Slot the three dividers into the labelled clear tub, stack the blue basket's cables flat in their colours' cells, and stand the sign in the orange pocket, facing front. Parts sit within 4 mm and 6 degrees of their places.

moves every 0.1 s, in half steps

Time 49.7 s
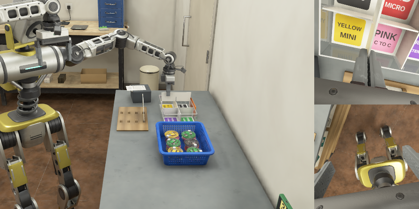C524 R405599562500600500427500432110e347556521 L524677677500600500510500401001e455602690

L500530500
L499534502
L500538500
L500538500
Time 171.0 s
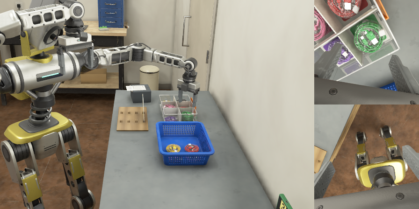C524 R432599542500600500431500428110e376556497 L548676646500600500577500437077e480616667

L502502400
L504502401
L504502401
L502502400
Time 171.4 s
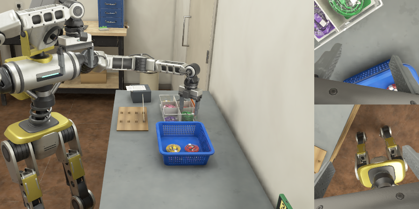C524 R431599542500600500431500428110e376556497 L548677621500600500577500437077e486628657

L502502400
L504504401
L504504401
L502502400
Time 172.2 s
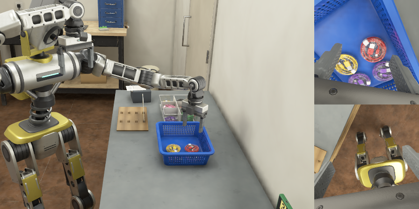C524 R431599542500600500431500428110e376556497 L549678578499600500577501437077e495636624

L500512453
L500508480
hold
L500500500
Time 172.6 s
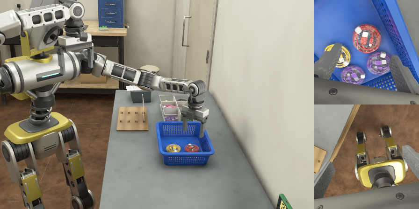C524 R431599542500600500431500427110e376556497 L549679572501600500578500437077e495636619

hold
L500506500
L501530498
L501556498499500502500
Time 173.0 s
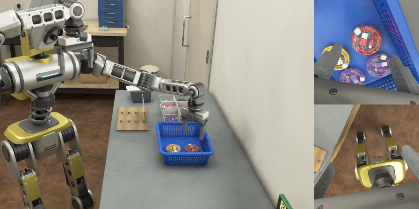C524 R431599542500600500431500428110e376556497 L549683572500600500577500437077e495637619

L501570498
L500572500
L498564499
L500550500500500500500
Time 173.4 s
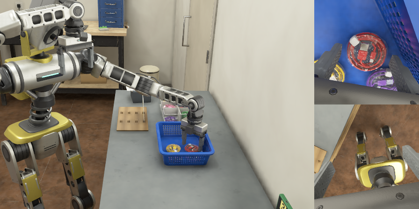C524 R431599542500600500431500428110e376556497 L549698571500600500578500437077e493642618

L500526500
L500508500
hold
L500502500500500500475
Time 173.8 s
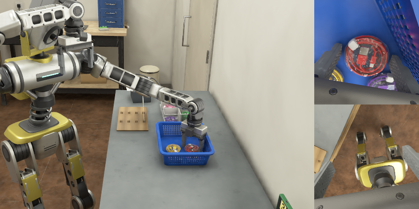C524 R431599542500600500431500428110e376556497 L549700572500600500578500437077e493643617

hold
hold
hold
hold
hold
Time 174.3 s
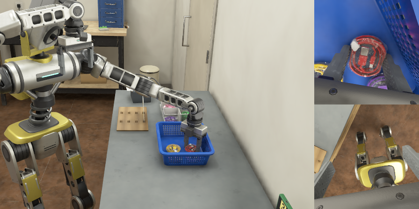C524 R431599542500600500431500428110e376556497 L549700572500600500578500437053e493643617

L500472500
L500440500
L502410501
L500402507
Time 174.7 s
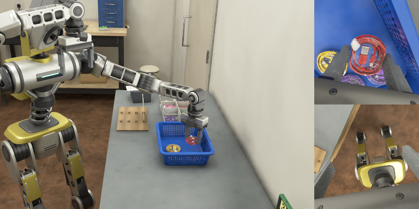C524 R431599542500600500431500428110e376556497 L549686572500600500578500437052e495639619

L498422536
L499452569e500490554
L498478593
L497494605
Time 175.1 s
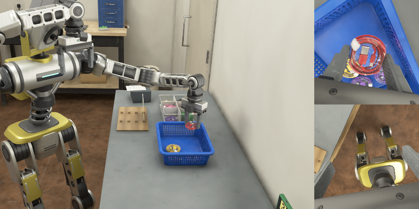C524 R432599542500600500431500427110e376556497 L549676588500600500578500437052e495635630

L497502609
L497502609
L498502608
L497500609502500501500
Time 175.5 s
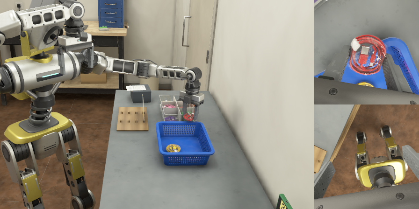C524 R431599542500600500431500428110e376556497 L549677609500600500578500437052e489631649

L497500609
L497502609
L498502610
L498500610
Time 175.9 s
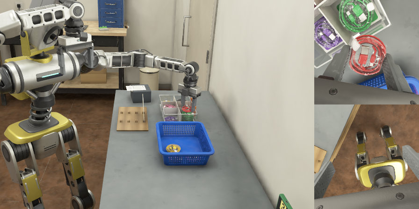C524 R431599542500600500431500428110e376556497 L548677636500600500578500437052e483622663

L497500609
L497500609
L498500608
L497502602
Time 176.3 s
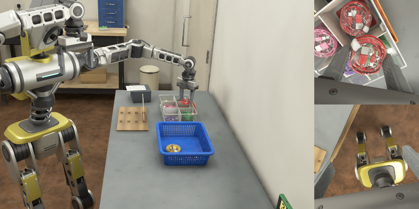C524 R431599542500600500431500428110e376556497 L548677659500600500578500437052e478610669

L499512576
L500520547
L499518522
hold
